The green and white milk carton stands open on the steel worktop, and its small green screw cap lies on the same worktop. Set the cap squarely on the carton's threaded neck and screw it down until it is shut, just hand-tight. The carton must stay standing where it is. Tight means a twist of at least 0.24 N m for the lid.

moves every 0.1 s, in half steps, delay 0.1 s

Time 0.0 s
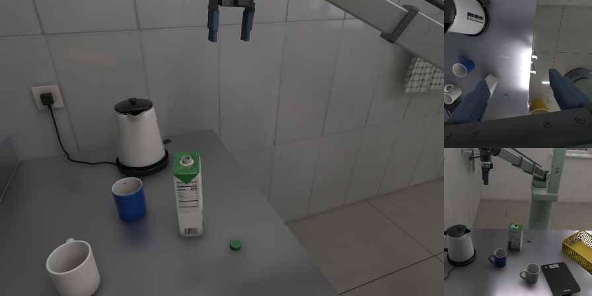C530 R502529450490599503585507553094e530483443

hold
R501510490
R504526474499502504500
R507546452498502506500
R510562434498502508500
R512572422498504508500
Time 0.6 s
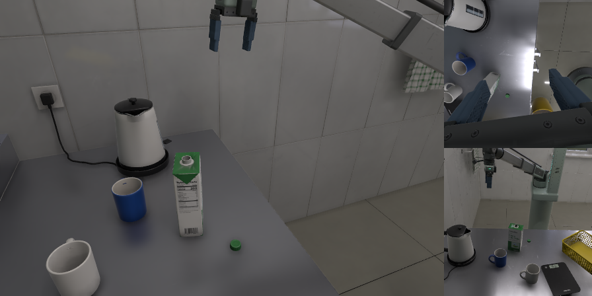C530 R503536443487599502585510552094e532488439

R514572421498504508500
R517572419498502508500
R517570417498502508500
R518570415498502508500
R515570417498502508500
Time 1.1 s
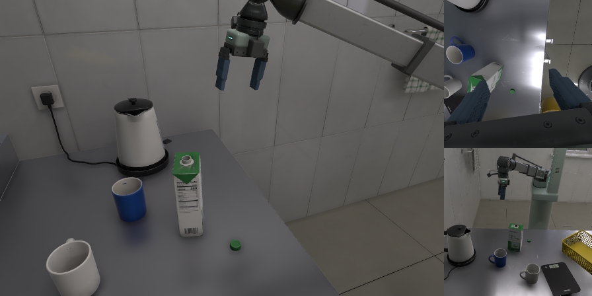C530 R507556421480598501585517549094e541506420

R517570417498504508500
R517572417496504505500
R516570421496502505500
R515572419498502508460
R512572420498502508460
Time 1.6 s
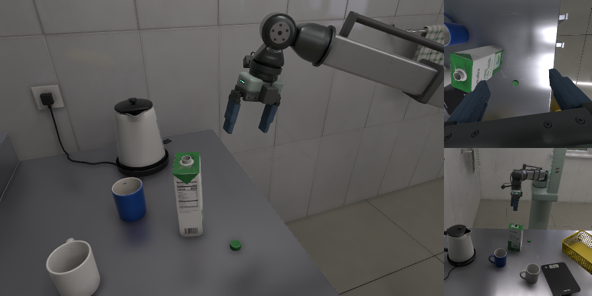C530 R511575399474597499585523546094e549524401

R512572422496502507460
R509576423496504507500
R509576425497504510462
R504582428497504510500
R499586435495504509500
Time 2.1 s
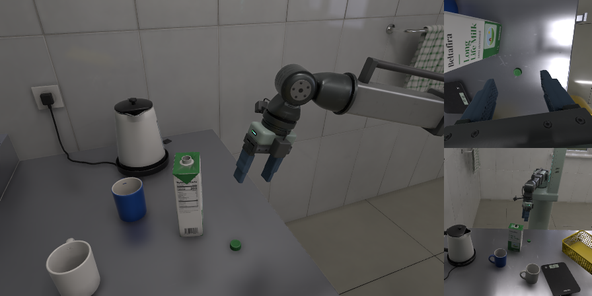C530 R513593380468595498585530543069e556544383

R491582447495502509500
R487574460495502509500
R485558474498502508500
R487538488498502506500
R490520497
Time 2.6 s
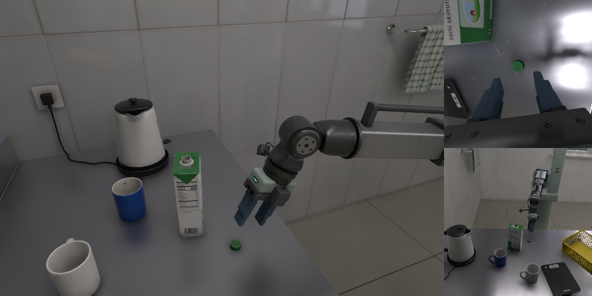C530 R511614367460591496583539540049e559563373

hold
R500502500
hold
hold
R494506500500500494500
R484516497501500484500
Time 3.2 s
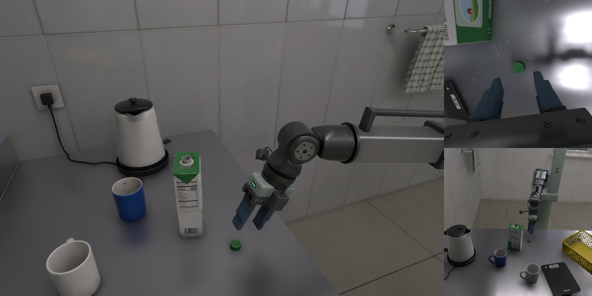C530 R510616367459591495583539540049e558566373

R476526497503500476500
R478530495504500472500
R482532497503500470500
R488532498503500470500
R492532500503500470500
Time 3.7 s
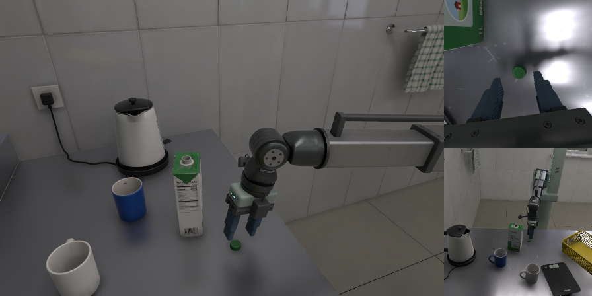C530 R505623366479598497589520540049e542568371

R496534499505500470500
R498530499505500478500
R498522499
R500510500
hold
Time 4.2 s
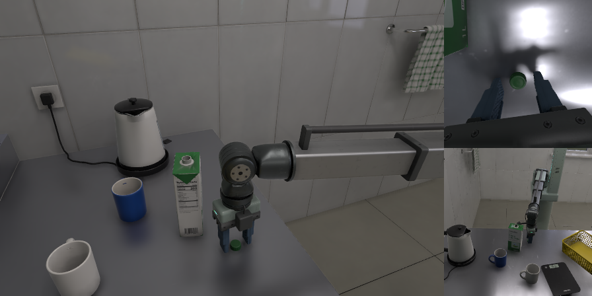C530 R504631366500600500591500540049e529574369

hold
R500502500498500499485
R499506502498500499460
R499504502500500500460
R500502500500500500460
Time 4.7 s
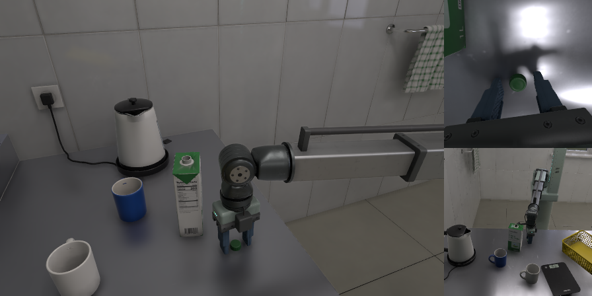C530 R504632366500600500591500540049e529575369

hold
R500500500500500500460
hold
hold
hold
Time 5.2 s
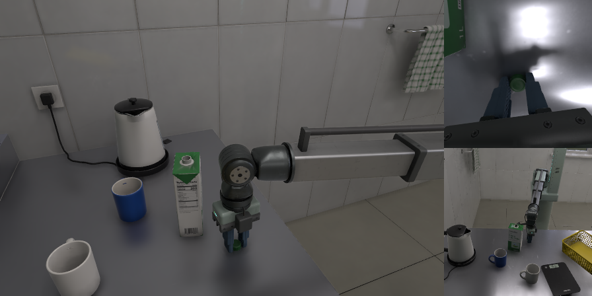C530 R504632366500600500591500540026e529575369

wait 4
R500482500
R500460500
R499430502503494505500
R499410504503486509500
R499410504504476514500
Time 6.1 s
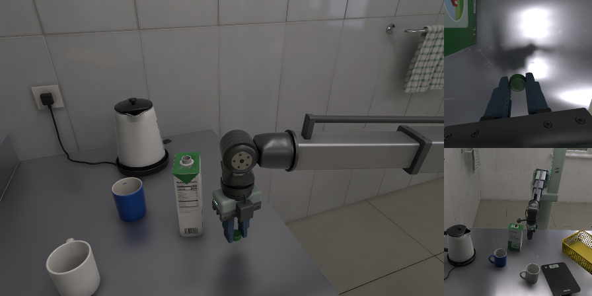C530 R504621366498600501590502543026e529568369

R497420503505470516500
R494432505507468519500
R494442505506468521500
R494448506506468521500
R494452506506468521500
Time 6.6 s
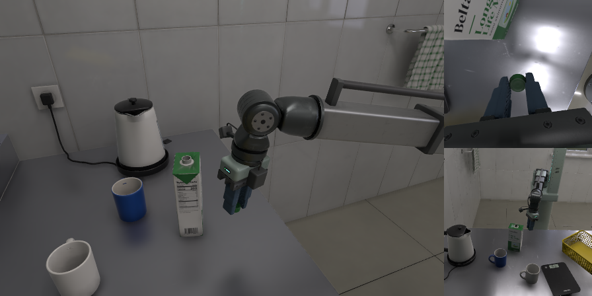C530 R503601367481598503574512566026e537550369

R493450508506468521500
R493452508506468521500
R491450510507468519500
R487446515507470519500
R475432526506476514500
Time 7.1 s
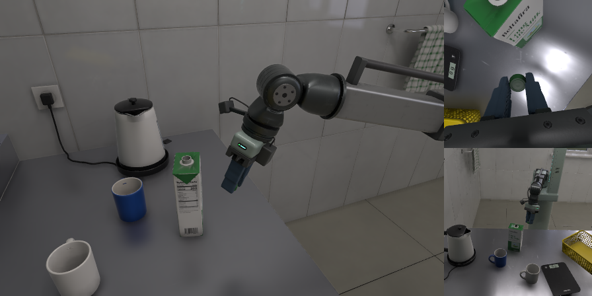C530 R501588370463593501548518586026e546541372

R463424537503486509500
R450434547501494504500
R443458556
R452482548
R466498536500500500500
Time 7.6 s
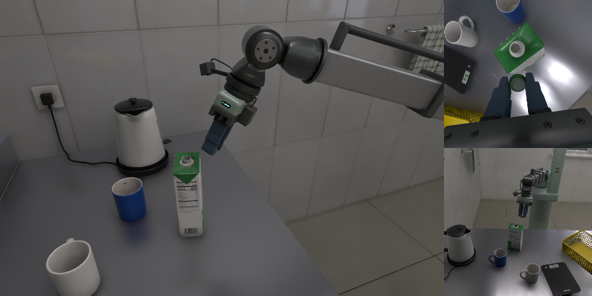C530 R489573381458591499538519590026e539528382

R481504521
R491504508
hold
hold
hold
R489510501
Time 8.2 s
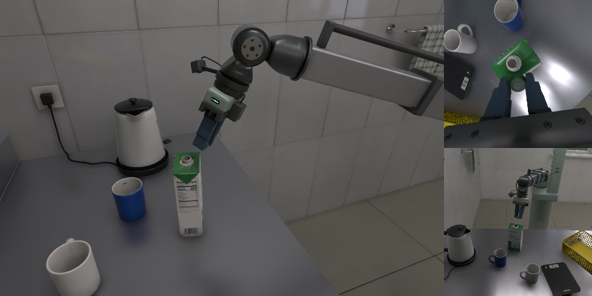C530 R485573385457591499538519590026e534528387

R477522501
R471528499
R473526498
R475524499
R479518500
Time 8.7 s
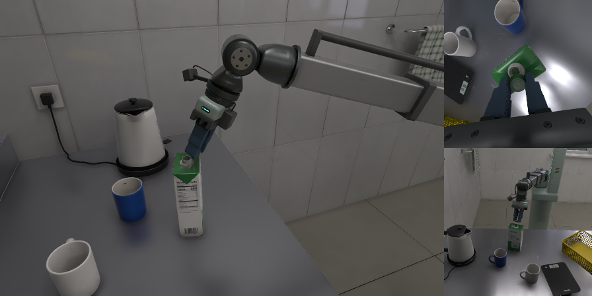C530 R480578385458591499538519590026e529532387

R484510499499500496500
R487504500501500490500
R492502500500500479500
R496502501501500469500
R498502499501500465500
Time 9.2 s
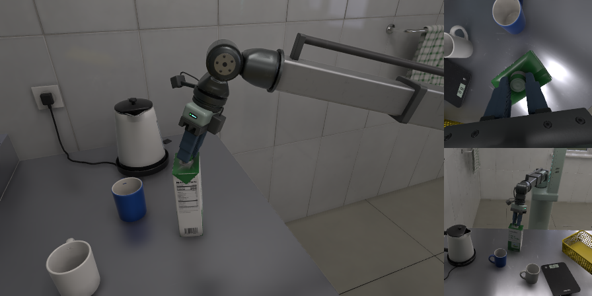C530 R476581385465594499540516590026e521533387

R498500499501500463500
R500500500502500465500
R500502500502500467500
R502504501500500479500
R500506500499500489500
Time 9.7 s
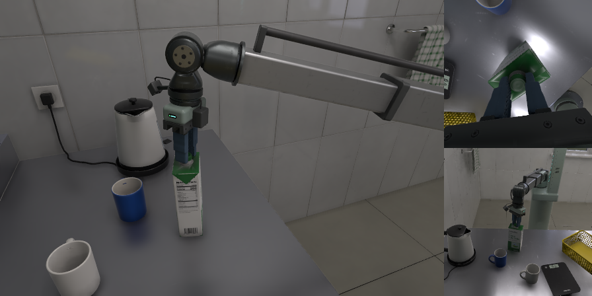C530 R476581385496600500543502590026e503529386

hold
R500502500
hold
hold
R500504500500508500500
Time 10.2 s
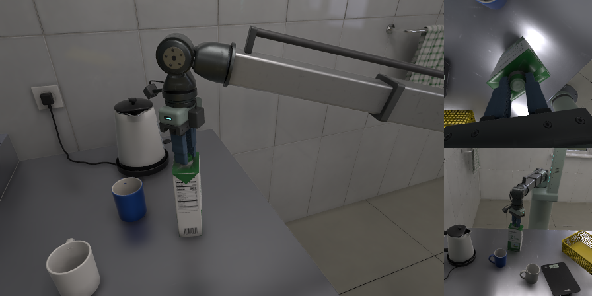C530 R476582385501600500543500590026e500530386

R500508500500526500500
R500514500500546500500
R499520502500564500500
R499526502501572498500
R501528503501578498500
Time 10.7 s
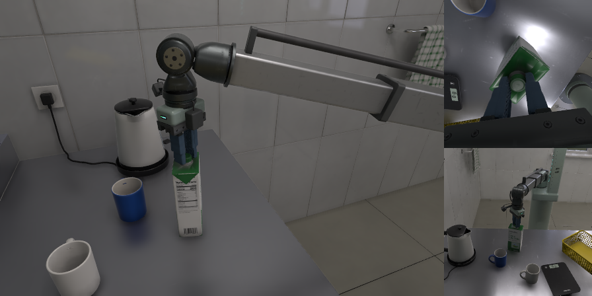C530 R476582385500600500563500578026e500530386

R502530501500578500500
R501530503501580498500
R501532503501578498500
R501532503501578498500
R501532503501578498500
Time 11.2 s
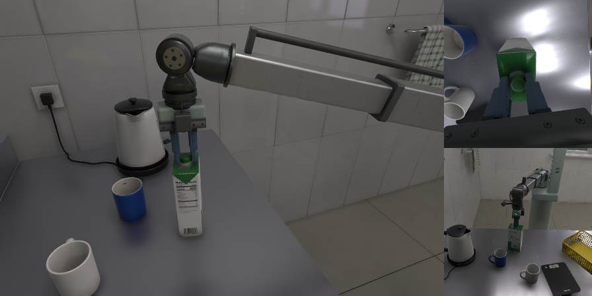C530 R476582385500600500599500512026e500530386

R501532503501578498500
R501532503501580498500
R501534503501578498500
R502534501501576498500
R502532501501578496500
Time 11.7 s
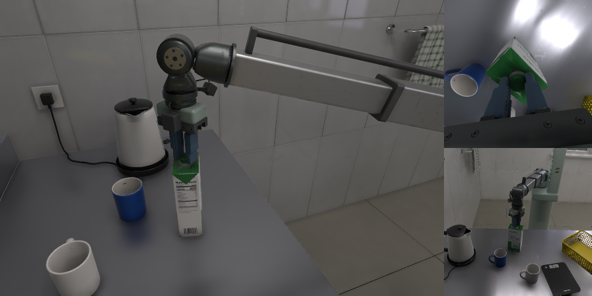C530 R476582385500600499583500444026e500530386

R502532501501580496500
R502534501501580498500
R502534501501578498500
R502534501501576496500
R502532501501578496500
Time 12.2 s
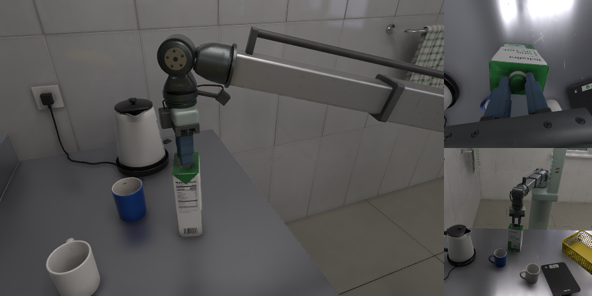C530 R476582385499600500533500406026e500531386

R502532501501578498500
R502534501499580497500
R502532501499578497500
R502532501501578496500
R502534501499580497500
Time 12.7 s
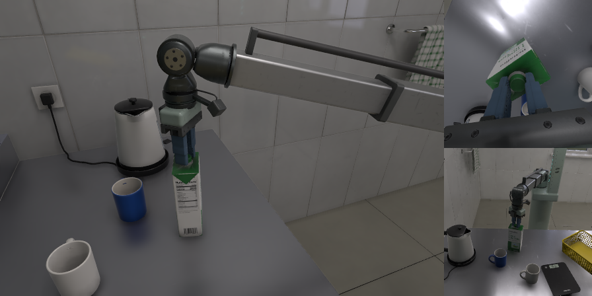C530 R476583385499600500458500409026e500531386

R502534501499580497500
R502532501499578497500
R502532501499578497500
R502532501501578498500
R502532501501580498500
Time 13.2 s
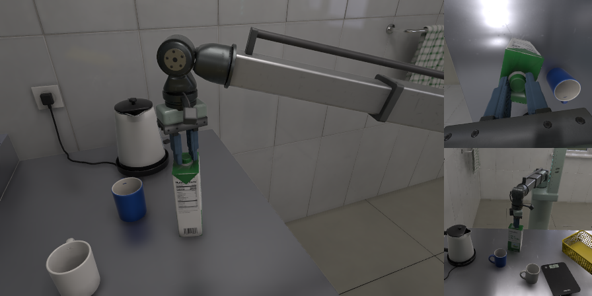C530 R476583385500600500412500453026e500531386

R502534501499580497500
R502534501499576497500
R502532501501568498500
R502532501501554498500
R502534501499538497500
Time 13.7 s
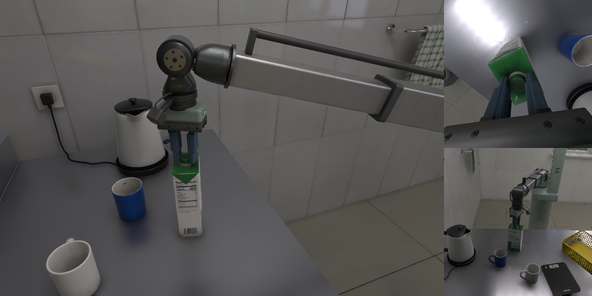C530 R476583385500600500403500526026e500531386

R502534501499526497500
R502534501501516498500
R502532501501512498500
R502532501500510500500
R500532500500506500500
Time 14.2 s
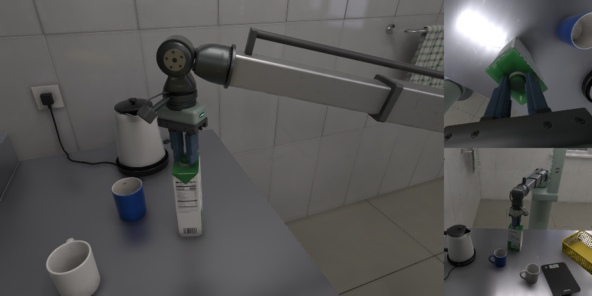C530 R476583385500600500411500546026e500531386

hold
hold
R500534500500504500500
R500538500
R500538500501506498500
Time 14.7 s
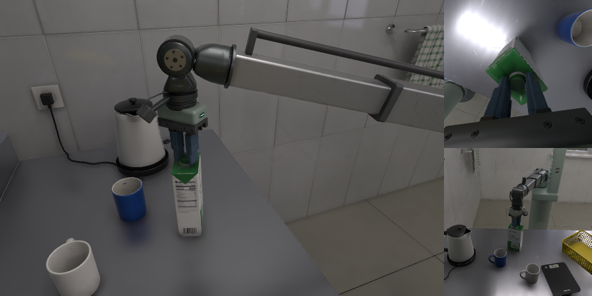C530 R476583385500600500413500548026e500531386

R500540500501508498500
hold
hold
R500524500500502500510
R500510500500502500514
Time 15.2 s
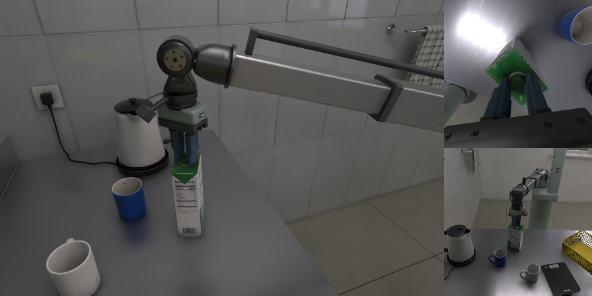C530 R476583385500600500414500551026e500531386

R500506500
hold
hold
R500496500500502500535
R500484500
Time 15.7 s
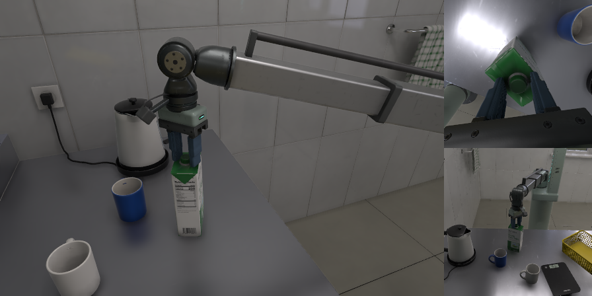C530 R476584385500600500414500552040e500531386

R500470500501500504500
R504458499500500515500
R508454500498500527500
R510452501499500531500
R513454500500500534500
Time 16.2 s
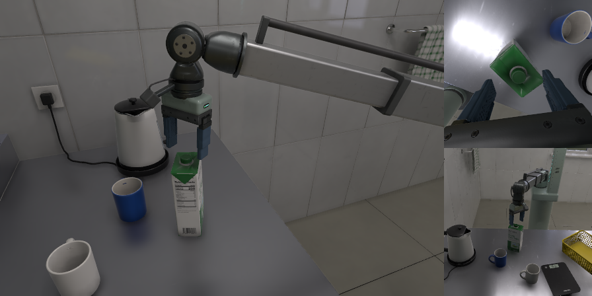C530 R477576385490600500415492552075e507524386

R517454499500500534500
R521454500498500533500
R518464502498500527500
R513474500500500519500
R506488500
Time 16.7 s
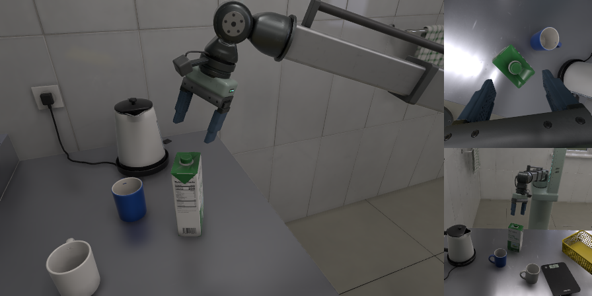C530 R481564385462593499421468552075e527518387

hold
R499500502499500502500
R500500500
R500500500500500500500
hold
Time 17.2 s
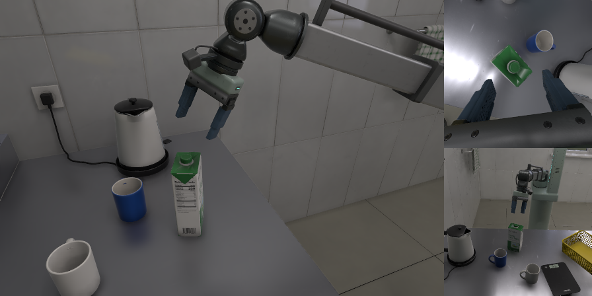C530 R482562386458591499422464552075e530518387

hold
hold
hold
hold
hold
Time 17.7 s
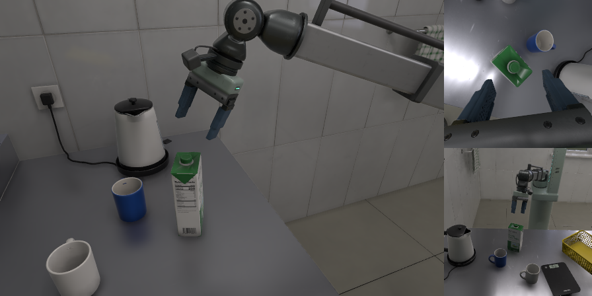C530 R482562385458591499422465552075e530517387

hold
hold
hold
hold
hold
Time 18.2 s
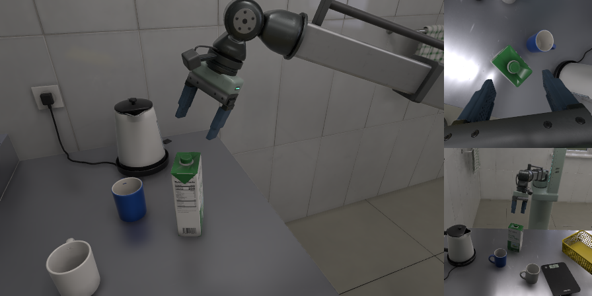C530 R482562385458591499422465552075e530517387

done
